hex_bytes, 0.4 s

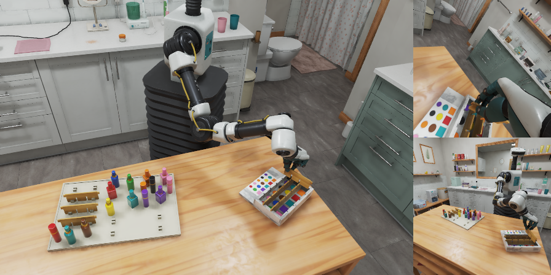R 359 813 805, 5 100 0, 76 -4 65, 0, tips 15 40 125, 25 53 126, 5 54 125, -10 43 56, -22 42 51. Base. Camera 923, 4 64 76, 100 -6 0

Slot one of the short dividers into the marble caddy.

8087FF8598047EB81CFFF800800800800800800800800800800800800800800800800800800
